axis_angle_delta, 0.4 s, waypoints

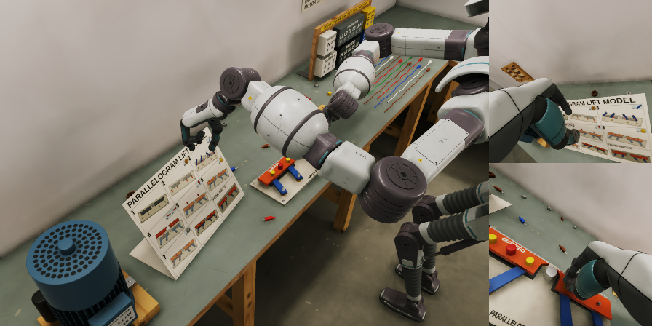R 583 231 75, 0 1 -100, 100 -3 0, 0, tips 21 56 151, 33 65 154, 7 61 151. L 660 738 345, 1 0 -100, -78 -63 0, 22, tips 21 -29 153, 22 -87 155, 9 -54 93. Base. Camera -4 1363 1085, 47 -58 -67, -78 -63 0

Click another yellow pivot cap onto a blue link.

right position: 0.2 -0.2 -1.6; rotation: -0.62 0.60 -0.50 0.5; thumb: 0.6 3.3 -1.8; index: -0.4 -1.8 -0.9; middle: 0.0 -1.3 -0.7
left position: 0.2 0.0 -0.1; rotation: -0.01 0.21 0.98 0.5; gripper: 2.2; thumb: 0.0 0.0 0.0; index: 0.0 0.0 0.0; middle: 0.0 0.0 0.0
base: 0.0 0.0 0.0
